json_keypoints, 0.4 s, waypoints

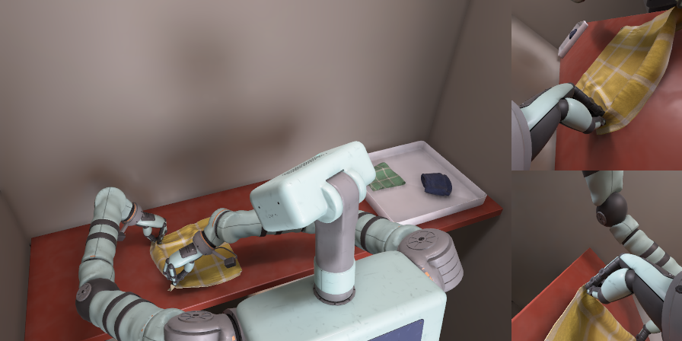R 410 234 56, -1 37 -93, -2 93 37, 0, tips 12 33 103, 19 36 103, 2 38 105. L 597 243 17, 0 0 -100, -2 100 0, 0, tips 10 -33 103, 17 -39 104, 4 -38 105. Base. Camera -274 268 947, 72 -28 -63, -36 -93 -1
{"right": {"points": [411.4, 190.1, 167.8, 410.7, 225.1, 52.6, 410.3, 243.6, 60.0], "thumb": [11.8, 33.2, 103.1], "index": [18.7, 36.1, 103.4], "middle": [2.4, 37.5, 104.5]}, "left": {"points": [596.8, 243.4, 136.6, 597.1, 253.3, 16.6, 597.6, 233.3, 16.6], "thumb": [9.6, -32.8, 103.1], "index": [17.5, -39.0, 104.5], "middle": [3.9, -38.2, 105.1]}, "base": [0.0, 0.0, 0.000]}

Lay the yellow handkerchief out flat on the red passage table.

{"right": {"points": [410.9, 179.2, 140.7, 410.1, 211.0, 24.6, 409.7, 230.3, 31.7], "thumb": [14.3, 44.0, 98.8], "index": [15.9, 28.7, 99.6], "middle": [3.7, 32.9, 101.9]}, "left": {"points": [596.7, 232.6, 135.5, 597.1, 242.6, 15.5, 597.5, 222.6, 15.5], "thumb": [13.9, -45.8, 98.2], "index": [16.3, -28.2, 99.0], "middle": [4.2, -32.5, 101.9]}, "base": [-0.1, 0.0, 0.000]}
